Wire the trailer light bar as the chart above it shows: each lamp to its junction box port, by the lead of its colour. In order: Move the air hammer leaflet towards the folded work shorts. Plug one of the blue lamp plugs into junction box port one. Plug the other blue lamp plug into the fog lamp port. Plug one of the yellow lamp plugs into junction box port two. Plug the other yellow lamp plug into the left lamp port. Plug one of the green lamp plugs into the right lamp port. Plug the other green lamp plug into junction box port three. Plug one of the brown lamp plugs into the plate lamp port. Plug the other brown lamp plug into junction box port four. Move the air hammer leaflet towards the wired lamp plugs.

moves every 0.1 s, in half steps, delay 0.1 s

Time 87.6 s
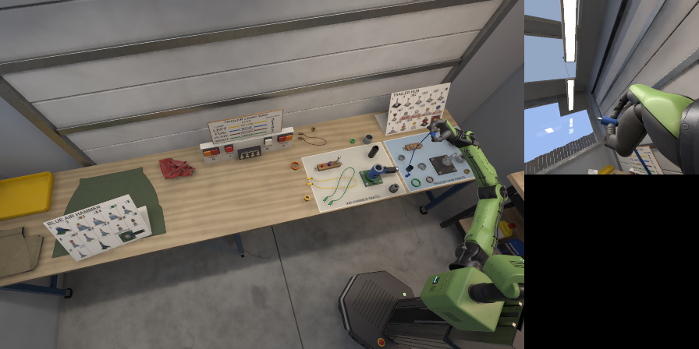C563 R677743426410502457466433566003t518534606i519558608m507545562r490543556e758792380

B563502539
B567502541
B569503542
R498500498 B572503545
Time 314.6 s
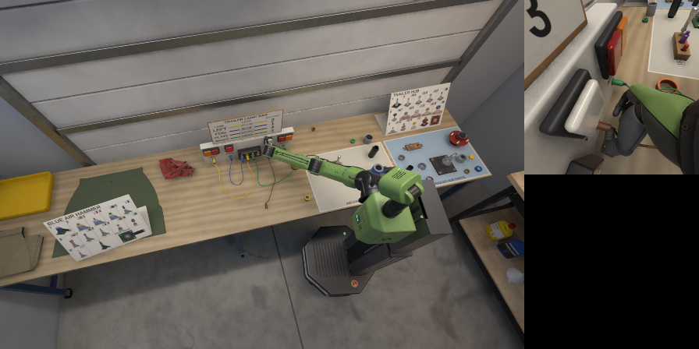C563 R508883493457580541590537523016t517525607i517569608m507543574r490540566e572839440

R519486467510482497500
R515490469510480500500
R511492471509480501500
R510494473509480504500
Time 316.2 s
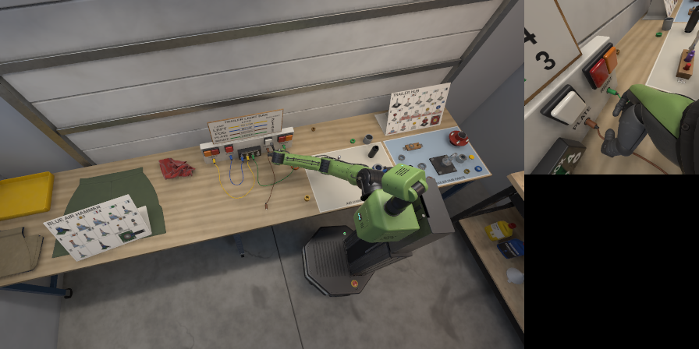C563 R513870483447576539582533546016t517525607i517569608m507543574r490540566e587841442

R500452500e500454500
R501454498e500456500
R500456500e500456500
R500456500e500456500
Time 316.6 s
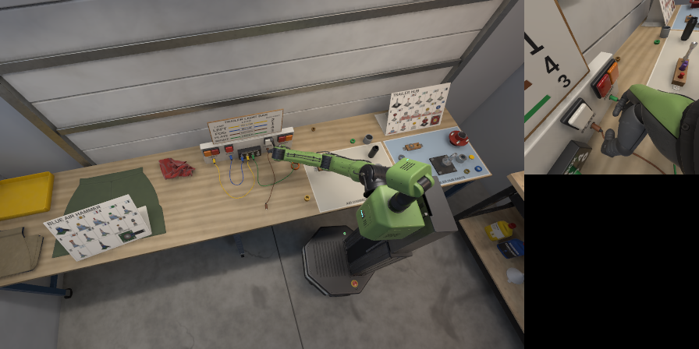C563 R513860483448576539582533546016t517525607i517569608m507543574r490540566e587831443

R500456500e502456501
R501454498e502456501
R500456500e502456501
R500458500e502456501
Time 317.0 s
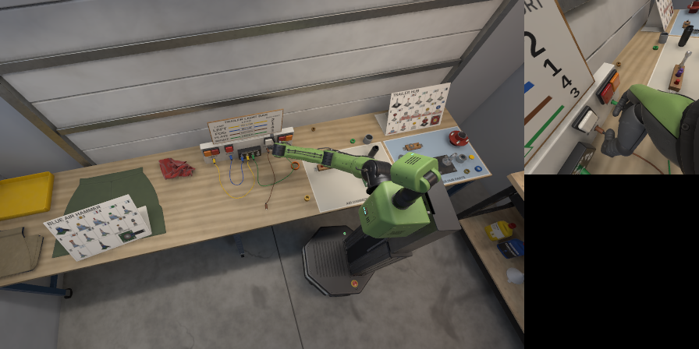C563 R513850483448576539582533546016t517525607i517569608m507543574r490540566e587821442

R500458500e502456501
R501462498e503458500
R500472500e504464498
R500486500e503480500
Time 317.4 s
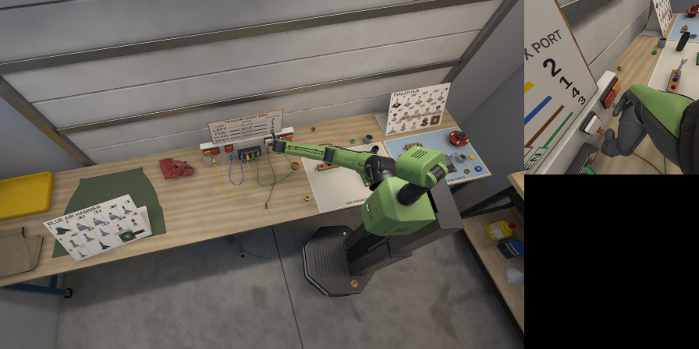C563 R513842483447576539582534546016t517525607i517569608m507543574r490540566e587812442

hold
hold
hold
R500496500
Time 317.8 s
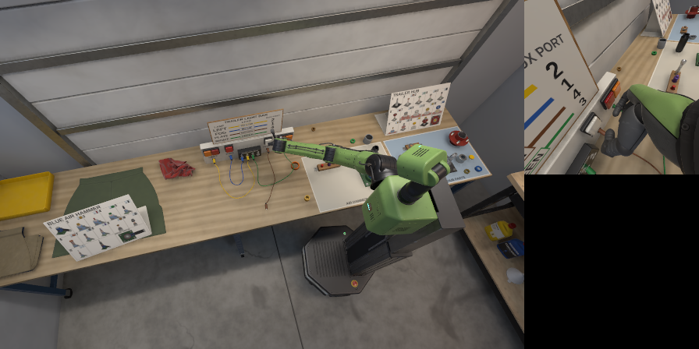C563 R513841483447576539582534546016t517525607i517569608m507543574r490540566e588810442

hold
B496500507
B487500523
R501498498 B477499542
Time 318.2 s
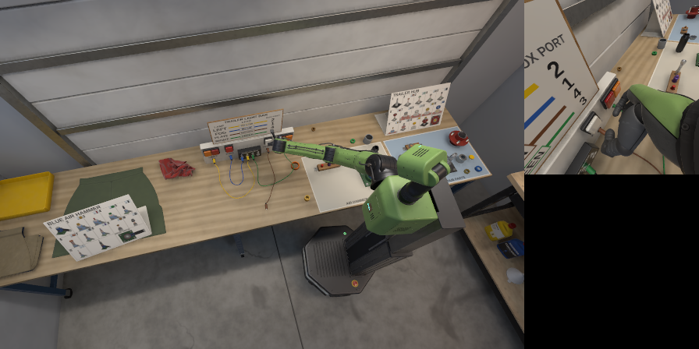C563 R512841482447576539582533546016t517525607i517569608m507543574r490540566e587809442

R504496495 B470498555
B466498560
B468498555
B475499544
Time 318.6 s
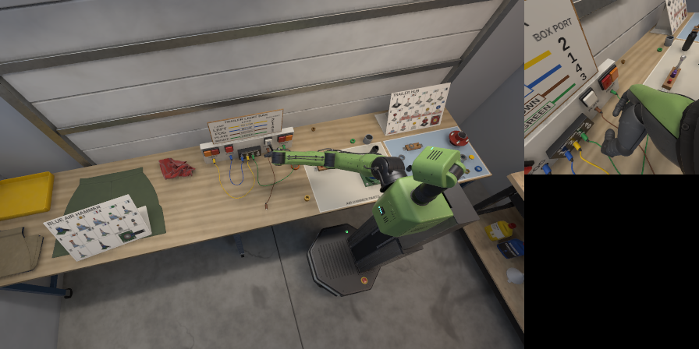C563 R505841460441576529573534559016t517525607i517569608m507543574r490540566e586810435

B485500527
B497500511
R496502501 B510500509
B524500516
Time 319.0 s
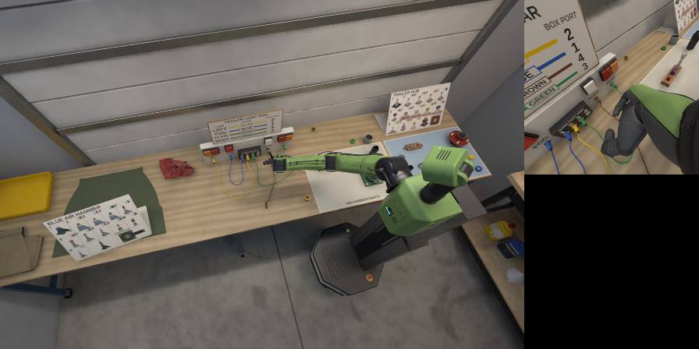C563 R504841452439576525569534564016t517525607i517569608m507543574r490540566e585810430

B537501528
B548501536
R493502495 B556502543
B562503547
